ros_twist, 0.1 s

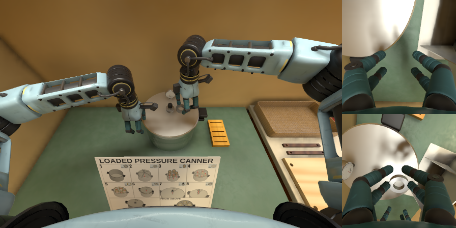R 462 -58 293, -1 -1 -100, -94 -35 1, 14, tips 19 -18 129, 19 13 128, -19 25 131, -19 -25 131. L 405 137 244, 1 -1 -100, -100 1 -1, 48, tips 19 32 131, 19 -32 131, -19 -33 131, -19 33 131. Base. Head 0 53. Camera 128 2 683, 60 0 -80, 0 -100 0

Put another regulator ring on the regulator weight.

right_twist: {linear: {x: 0.113, y: 0.153, z: -0.052}, angular: {x: 0.00, y: 0.00, z: 0.00}}
right_gripper: {position: 0.014}
right_thumb: {thumb_x: 0.000, thumb_y: 0.000, thumb_z: 0.000}
right_index: {index_x: 0.000, index_y: 0.000, index_z: 0.000}
right_middle: {middle_x: 0.000, middle_y: 0.000, middle_z: 0.000}
right_ring: {ring_x: 0.000, ring_y: 0.000, ring_z: 0.000}
left_twist: {linear: {x: -0.006, y: 0.013, z: 0.001}, angular: {x: 0.00, y: 0.00, z: 0.00}}
left_gripper: {position: 0.048}
left_thumb: {thumb_x: 0.000, thumb_y: 0.000, thumb_z: 0.000}
left_index: {index_x: 0.000, index_y: 0.000, index_z: 0.000}
left_middle: {middle_x: 0.000, middle_y: 0.000, middle_z: 0.000}
left_ring: {ring_x: 0.000, ring_y: 0.000, ring_z: 0.000}
cmd_vel: {linear: {x: 0.000, y: 0.000}, angular: {z: 0.00}}
head: {pan: 0.00, tilt: 0.00}
